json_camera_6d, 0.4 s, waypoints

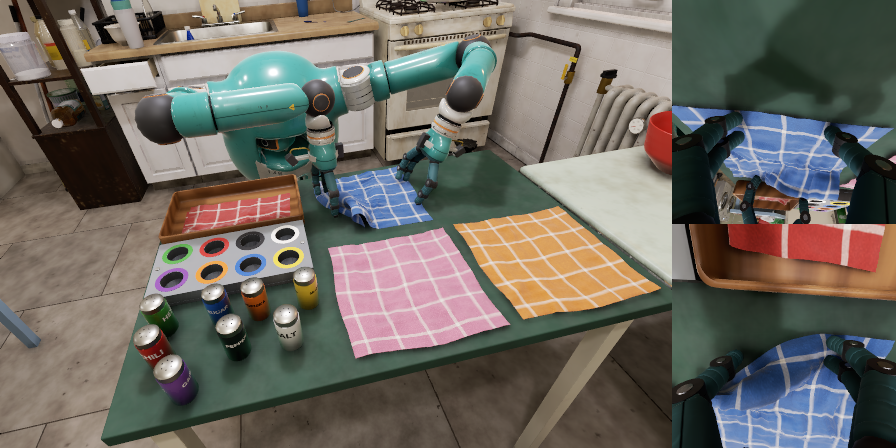R -19 -59 827, 8 82 57, -30 -52 80, 90, tips 0 -54 146, 12 54 147, -12 52 147. L 184 -92 850, -36 76 54, 20 63 -75, 89, tips 0 54 145, 12 -53 147, -12 -52 147. Base. Camera 480, -6 -79 -61
{"right": {"position": [-0.019, -0.059, 0.827], "rotation": [-0.952, 0.231, -0.201, -0.295, -0.523, 0.800], "gripper": 0.090, "thumb": [0.000, -0.054, 0.146], "index": [0.012, 0.054, 0.147], "middle": [-0.012, 0.052, 0.147]}, "left": {"position": [0.184, -0.092, 0.850], "rotation": [0.911, 0.161, 0.380, 0.203, 0.626, -0.753], "gripper": 0.089, "thumb": [0.000, 0.054, 0.145], "index": [0.012, -0.053, 0.147], "middle": [-0.012, -0.052, 0.147]}, "base": [0.000, 0.000, 0.000]}

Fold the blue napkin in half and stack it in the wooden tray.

{"right": {"position": [-0.009, -0.060, 0.831], "rotation": [-0.862, 0.352, -0.364, -0.496, -0.447, 0.744], "gripper": 0.091, "thumb": [0.000, -0.054, 0.146], "index": [0.012, 0.053, 0.147], "middle": [-0.012, 0.053, 0.147]}, "left": {"position": [0.184, -0.091, 0.852], "rotation": [0.913, 0.161, 0.374, 0.203, 0.617, -0.760], "gripper": 0.090, "thumb": [0.000, 0.054, 0.145], "index": [0.012, -0.054, 0.147], "middle": [-0.012, -0.053, 0.147]}, "base": [0.000, 0.000, 0.000]}
